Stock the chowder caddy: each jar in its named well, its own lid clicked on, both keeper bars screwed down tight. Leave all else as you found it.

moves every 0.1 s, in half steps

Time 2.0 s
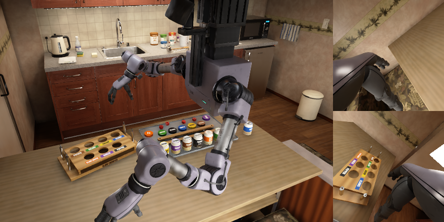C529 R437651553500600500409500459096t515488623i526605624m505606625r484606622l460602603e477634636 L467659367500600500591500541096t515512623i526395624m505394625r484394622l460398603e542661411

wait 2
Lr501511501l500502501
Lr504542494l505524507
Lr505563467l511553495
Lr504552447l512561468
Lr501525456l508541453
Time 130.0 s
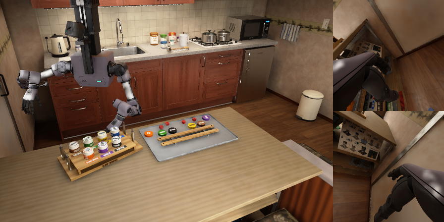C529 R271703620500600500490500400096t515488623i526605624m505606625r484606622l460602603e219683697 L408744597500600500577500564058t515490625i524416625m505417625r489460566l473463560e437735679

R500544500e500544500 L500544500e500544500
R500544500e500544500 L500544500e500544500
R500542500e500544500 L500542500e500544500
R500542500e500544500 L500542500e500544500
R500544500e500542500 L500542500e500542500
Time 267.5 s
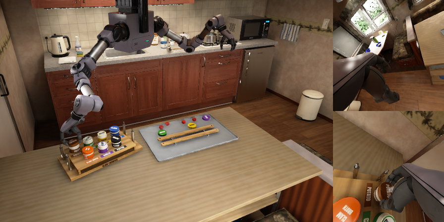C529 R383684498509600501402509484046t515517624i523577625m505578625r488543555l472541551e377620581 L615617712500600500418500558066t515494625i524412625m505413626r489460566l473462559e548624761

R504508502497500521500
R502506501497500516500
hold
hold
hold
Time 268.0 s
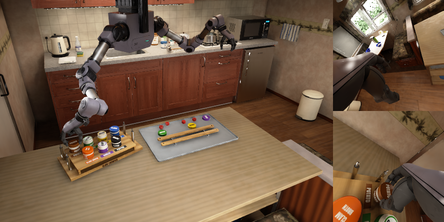C529 R383685499500600500401500484046t515517624i523577625m505578625r488543555l472541551e383626582 L615617712500600500418500558066t515494625i524412625m505413626r489460566l473462559e548624761

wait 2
R498502499
R498504499
R500504500t502522496i499489499m500489498
Rt501508499i500496499m500496499
Rt500499500i500501500m500501500
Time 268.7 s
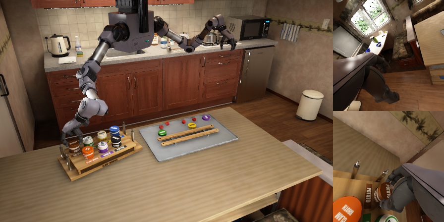C529 R382685498500600500401500484047t514516624i523577625m505578625r488543555l472541551e383627582 L615617712500600500418500558066t515494625i524412625m505413626r489460566l473462559e548624761

hold
Ri500501500m500501500
Rt500500499i500501500m500501500
Rt500498500i500503500m500503500
Rt500493500i501507500m500507500r500499503l500499502
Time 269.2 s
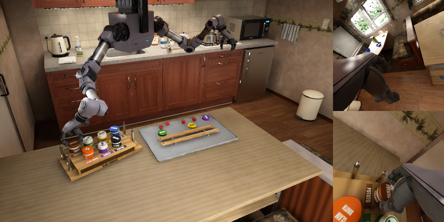C529 R382685498500600500401500484051t514514624i523580625m505581625r488543555l472541551e383627582 L615617712500600500418500558066t515494625i524412625m505413626r489460566l473462559e548624761

Ri501506500m500506500r500498506l501498505
Rt501497500i500503500m500503500r500497507l501497505
Ri500499500m500499500r500498506l500498506
Rm500498500r500499505
Rl500500503
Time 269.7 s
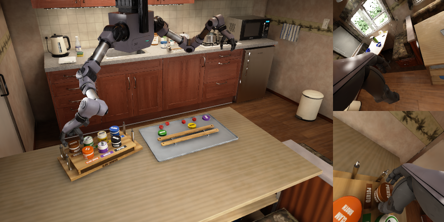C529 R382685498500600500401500484060t515509624i524584625m505585625r489540564l473538558e383627582 L615617712500600500418500558066t515494625i524412625m505413626r489460566l473462559e548624761

hold
R500498500
R499482502r500500501
R497466501
R492458503
R491466509
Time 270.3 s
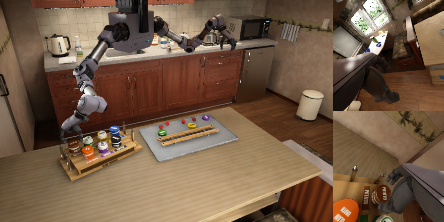C529 R382680499500600500401500484060t515509624i524584625m505584625r489540566l473538559e379622581 L615617712500600500418500558066t515494625i524412625m505413626r489460566l473462559e548624761

R492478507
hold
hold
hold
Rt500501500
Rt515508501i501510499m500504501r500500501
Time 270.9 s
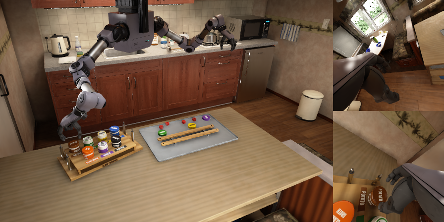C529 R381677500500600500401500484060t515509624i524584625m505584625r489540566l473538559e375619581 L615617712500600500418500558066t515494625i524412625m505413626r489460566l473462559e548624761

Rt543531494i503528494m500519501r500499515l500499506
Rt554555478i505544485m500544495r499526547l499507528
Rt538571460i505547475m500560479r494577548l492543544
Rt500569456i504532478m500548477r492599520l484579524
Rt485544470r493579489l484578498
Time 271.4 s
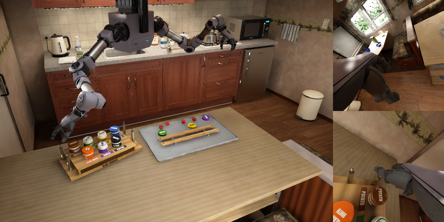C529 R381677500500600500401500484044t574582589i530637603m505644611r484605621l466574605e375619581 L615617712500600500418500558066t515494625i524412625m505413626r489460566l473462559e548624761

Rt484521486i500503497m500504496r496535481l491540488
Rt495501500i499493508m500494505l498509493
Rt497487509i496463526m500454521r502482511l502493505
Rt490472513i493430528m500410503r507430513l508461512
Rt477460509i492419517m500405467r508404480l515428493
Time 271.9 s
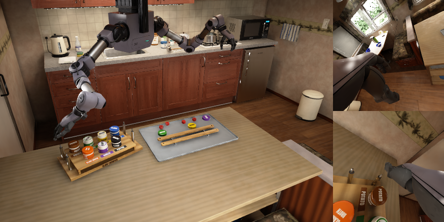C529 R381677500500600500401500484014t557595581i528622616m505625621r482630610l458613594e375619581 L615617712500600500418500558066t515494625i524412625m505413626r489460566l473462559e548624761

Rt467457498m500439454r506423454l514431467
Rt473467493r502467451l508460457
Rt486483495i499492498
Rt491492494i500498499m500499494r500500492
R500502500t496498497i500497499m500499495r500500497l500500497
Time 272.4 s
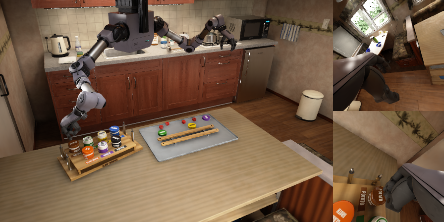C529 R381677500500600500401500484000t524546583i521550626m505544579r489540567l473537561e375619581 L615617712500600500418500558066t515494625i524412625m505413626r489460566l473462559e548624761

R500510500t497499499i500497499
R500520500t499500498m500500498
R501526503
R501526503t500500499
R500522500
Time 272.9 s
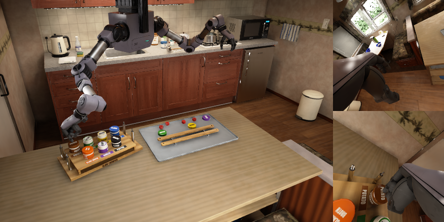C529 R381682500500600500401500484000t521544580i520547624m505544574r489540566l473537560e378622582 L615617712500600500418500558066t515494625i524412625m505413626r489460566l473462559e548624761

R500520500
R500518500
R503522504
R505526504i500503501
R504528506
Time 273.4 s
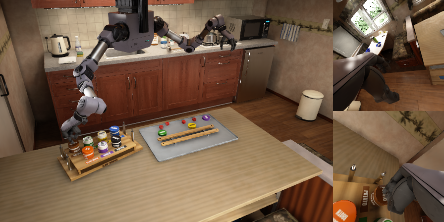C529 R380683499500600499401500484000t521544580i520543623m505544574r489540566l473537560e380624582 L615617711500600500418500558066t515494625i524412625m505413626r489460566l473462559e548624761

R505530509503500499500i501506502
R504530511i501508503
R504528511
R503522512i501510504
R505514513
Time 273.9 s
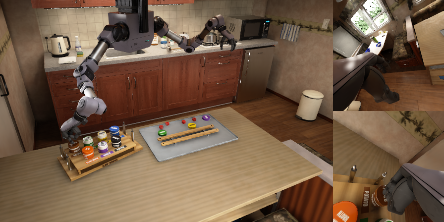C529 R380684498499600499401499483000t521543581i520541622m505544574r489540566l473537560e380625582 L615617711500600500418500558066t515494625i524412625m505413626r489460566l473462559e548624761

R503504512i501511504
R501494512
R498482508
R499474502i500505502
R501472498i500498499
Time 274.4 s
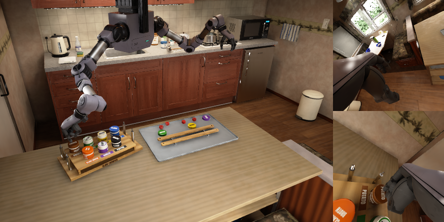C529 R381680500500600500401500483000t521544580i521552626m505544574r489540566l473537560e377621581 L615617712500600500418500558066t515494625i524412625m505413626r489460566l473462559e548624761

R500482500i500495499
R499488502
R500494500i500499500
R500498500
hold
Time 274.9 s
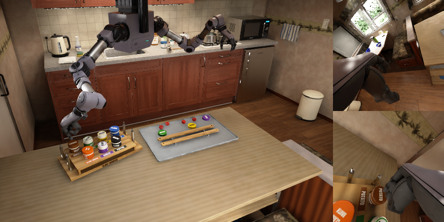C529 R381677500500600500401500484000t521544580i520547625m505544574r489540566l473537560e375619581 L615617712500600500418500558066t515494625i524412625m505413626r489460566l473462559e548624761

hold
hold
Rt499500507i501510503m500500504
Rt498492528i502523505m500502521
Rt495469543i504543504m500523542
Rt495451536i505551498m500555545
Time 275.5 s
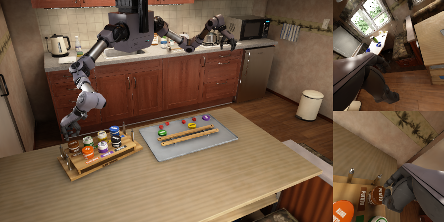C529 R381677500500600500401500484020t518529616i523575630m505552606r489540566l473537560e375619581 L615617712500600500418500558066t515494625i524412625m505413626r489460566l473462559e548624761

Rt496451517m500554530
Rt499471501i502521495m500537511
Rt500487497m500519500
hold
hold
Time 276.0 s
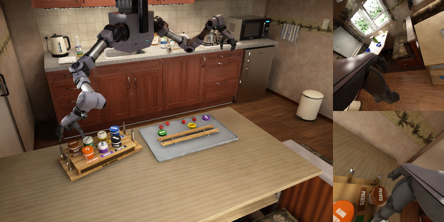C529 R381677500500600500401500484096t515489623i526602626m505606625r489540566l473537560e375619581 L615617712500600500418500558066t515494625i524412625m505413626r489460566l473462559e548624761

hold
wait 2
Rt500509502i500499500m500496500
Rt500512502i500496500m500493500
Rt500515501i499493499m500490500
Rt500512500i500495498m500489500
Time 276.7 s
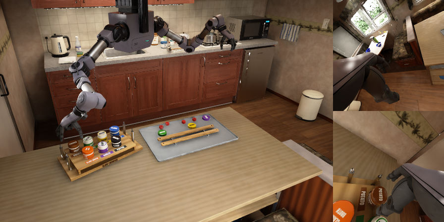C529 R381677500500600500401500484084t516499625i525596627m505600625r489540566l473537560e375619581 L615617712500600500418500558066t515494625i524412625m505413626r489460566l473462559e548624761

Rt499510499i500497498m500489500
Rt499504500i500496499m500489500
Rt500504500i499495500m500495500
Rt500502500i499495500m500495500
Ri499495500m500497500
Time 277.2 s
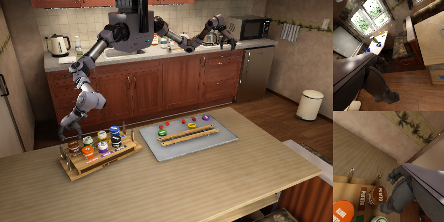C529 R381677500500600500401500484063t515509624i524587625m505586625r489540566l473537560e375619581 L615617712500600500418500558066t515494625i524412625m505413626r489460566l473462559e548624761

Rt500503500i500498500m500498500
Rt500510500i500495500m500495500r500500498l500500498
Rt500500501i500499500m500499500r500500501l500500499
Rt500498500i500499500r500500501l500501500
Rr500500501l500500501
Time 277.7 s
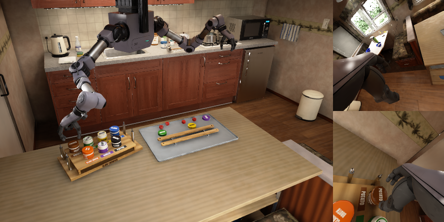C529 R381677500500600500401500484056t515512625i524584625m505583625r489540566l473537559e375619581 L615617712500600500418500558066t515494625i524412625m505413626r489460566l473462559e548624761

hold
Rt500499500
hold
R501500498
R504504495
R507508494
R507516494
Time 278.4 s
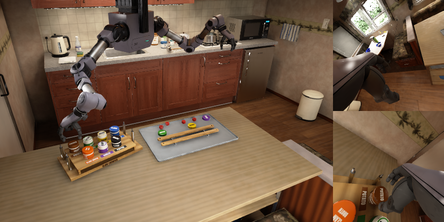C529 R382678499500600500401500484059t515510625i524584625m505584625r489540566l473537560e377621581 L615617712500600500418500558066t515494625i524412625m505413626r489460566l473462559e548624761

R504520495
R503524499
R500524500
R500524500
R500518500t500503500i500496500m500497500
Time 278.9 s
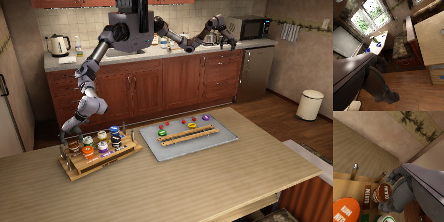C529 R382684499500600500401500483059t515510625i524584625m505584625r489540566l473537560e382626581 L615617712500600500418500558066t515494625i524412625m505413626r489460566l473462559e548624761

R500516500t500507500i499493500m500493500
R500508500t500510500i499490500m500490500
Rt500511500i499489500m500489500
Rt500504500i500499500m500498500
Rt501515497i500495499m500495498r500500498l500500498
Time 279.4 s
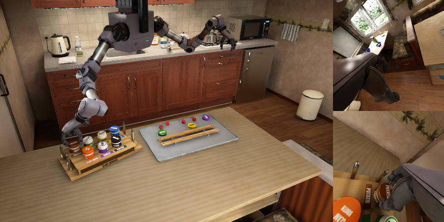C529 R382686499500600500401500483048t515514625i523576626m505577626r489540566l473537560e383627582 L615617712500600500418500558066t515494625i524412625m505413626r489460566l473462559e548624761

Rt502527494i499490498m500490496r500500497
Rt502528493i499487498m500487496l500500497
Rt502529493i499484497m500484496r500500497
Ri499483497m500483496r500500497l500500498
R500498500l500500498
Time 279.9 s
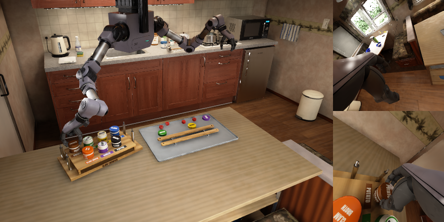C529 R382686499500600500401500484046t514517624i523577625m505578625r489540562l473537556e383627582 L615617712500600500418500558066t515494625i524412625m505413626r489460566l473462559e548624761

R500496500t503529493i499484497r500500497l500500498
R500494500
R500492500i499485497r500501497l500501498
R501492498
R501492498
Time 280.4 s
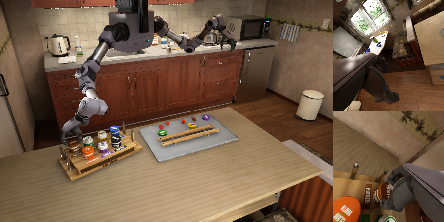C529 R382685499500600500401500484046t514517624i523576625m505578625r488541558l473538553e383626582 L615617712500600500418500558066t515494625i524412625m505413626r489460566l473462559e548624761

Rr500501498l500501498
hold
hold
R500504500
R500508500r500501500l500501499
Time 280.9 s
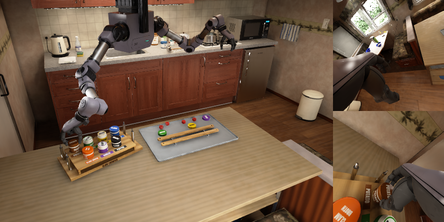C529 R382684499500600500401500484046t514517624i523576625m505578625r488542556l472539551e383626582 L615617712500600500418500558066t515494625i524412625m505413626r489460566l473462559e548624761

R500512500
R500512500t503522495i499489498m500488497
R500510500t501508499i500496499m500496499
R500508500t500499500i500501500m500501500r500499500l500499501
hold
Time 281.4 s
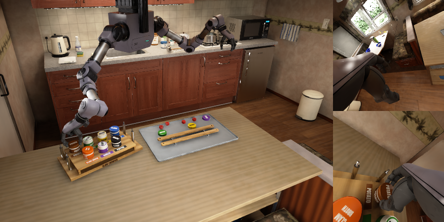C529 R382686498500600500401500484048t514515624i523577625m505578625r488543556l472540551e384627582 L615617712500600500418500558066t515494625i524412625m505413626r489460566l473462559e548624761

Ri500501500m500501500
R499500502t500501500i500501500m500501500
R499494502t500498500i500503500m500503500
R501474503t500493500i501507500m500507500r500499503l500499502
R509454504t500494500m500506500r500499505l500499505
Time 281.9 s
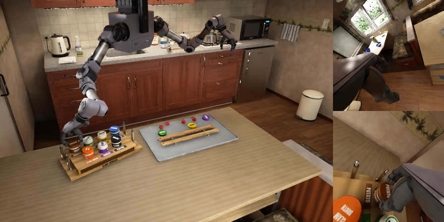C529 R382686499500600500401500484052t514513625i523580625m505581625r488542556l473539552e383626582 L615617712500600500418500558066t515494625i524412625m505413626r489460566l473462559e548624761

R526430515500496500500t500497500i500503500m500503500r500500507
R547424531500490500500m500499500r500499506l500499505
R567436545500478500500r500499505
R582456556503468499500l500500503
R585478560503462499500t501501500
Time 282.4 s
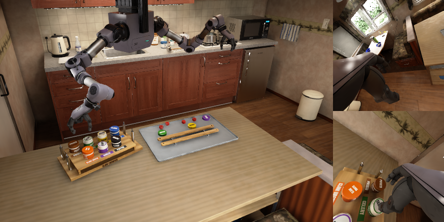C529 R395669507500600499405499470060t514509625i524584625m505584625r489540565l473537558e369611580 L615617712500600500418500558066t515494625i524412625m505413626r489460566l473462559e548624761

R580490555503460499500r500500501l500500501
R574500550503458499500
R568504543501458498500
R563506541501460498500
R560506537501460498500
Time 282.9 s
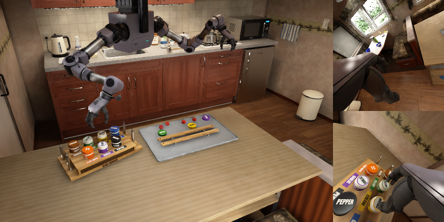C529 R414668519500600500422499438060t515510625i524584625m505584625r489540566l473537559e366612583 L615617712500600500418500558066t515494625i524412625m505413626r489460566l473462559e548624761

R556506535501460498500
R553506534500460500500
R551506533500460500500
R551506533500460500500
R545506530500460500500
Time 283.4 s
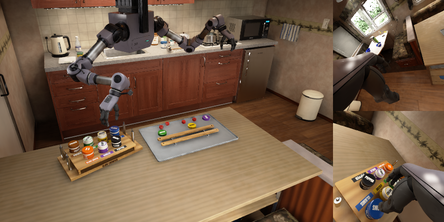C529 R428670528499600500449500414060t515510625i524584625m505584625r489540566l473537559e368624590 L615617712500600500418500558066t515494625i524412625m505413626r489460566l473462559e548624761

R544506529501460498500
R542506529501462498500
R543504527500462500500
R543506527500460500500
R541506526500458500500
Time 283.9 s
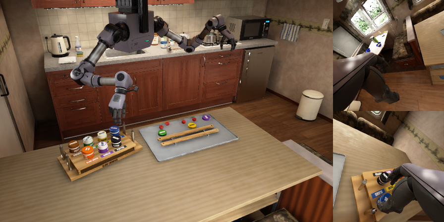C529 R439671535500600500482500402060t515510625i524584625m505584625r489540566l473537559e370632596 L615617712500600500418500558066t515494625i524412625m505413626r489460566l473462559e548624761

R536508526500460500500
R538508527501460498500
R537508524501460498500
R535508523501462498500
R534508523501464498500
